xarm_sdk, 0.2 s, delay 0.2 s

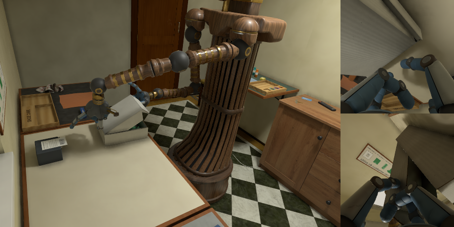R 672 -80 900, 96 28 0, -28 96 0, 0, tips 0 -3 175, -26 0 114, 1 13 181, -140 0 161. L 902 60 866, -2 -31 -95, 6 95 -31, 31, tips 0 24 176, -26 0 113, 0 -27 179, -139 0 161. Base. Camera 1174 1208 1568, -49 -74 -47, -86 51 9
right.set_servo_cartesian([671.7, -79.6, 900.0, 47.9, 89.8, 64.2])
right.set_gripper_position(0)
right.move_thumb(0.0, -2.9, 174.6)
right.move_index(-25.7, 0.0, 113.7)
right.move_middle(0.6, 13.3, 180.7)
right.move_ring(-139.7, -0.1, 160.7)
left.set_servo_cartesian([902.2, 60.4, 866.2, -162.0, 0.0, 176.5])
left.set_gripper_position(136)
left.move_thumb(0.0, 23.7, 176.3)
left.move_index(-25.7, 0.0, 113.1)
left.move_middle(-0.1, -27.1, 179.2)
left.move_ring(-138.7, 0.0, 161.3)
base.move(0.0, 0.0, 0.0)

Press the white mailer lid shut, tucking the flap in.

right.set_servo_cartesian([671.8, -79.8, 899.6, 76.8, 89.9, 93.1])
right.move_thumb(0.0, 4.9, 169.3)
right.move_index(-25.1, 0.0, 114.0)
right.move_middle(1.8, -1.4, 172.6)
right.move_ring(-139.2, -0.1, 160.5)
left.set_servo_cartesian([902.5, 59.6, 861.2, -162.0, 0.1, 176.5])
left.set_gripper_position(137)
left.move_thumb(0.0, 23.8, 176.3)
left.move_index(-25.6, 0.0, 113.1)
left.move_middle(0.0, -27.2, 179.2)
left.move_ring(-139.7, 0.0, 160.4)
base.move(0.0, -0.1, 0.0)
